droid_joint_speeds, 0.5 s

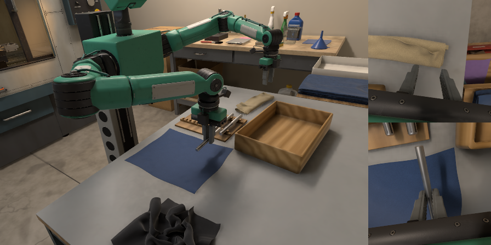R joints 101 47 -103 106 -84 84 -25, 571 -232 62, -1 0 -100, 99 -13 -1, 11. L joints 111 47 -115 88 105 -81 17, 650 324 100, 0 -1 -100, 35 94 0, 40. Torso joints 502. Base. Camera 858 -877 514, -45 76 -48, 87 48 -6

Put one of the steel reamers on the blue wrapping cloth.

[-0.03, 0.17, -0.06, -0.16, -0.04, -0.03, -0.35, 1.00, 0.00, 0.00, 0.00, 0.00, 0.00, 0.00, 0.00, 0.64, 0.002, 0.000, 0.000, 0.000]
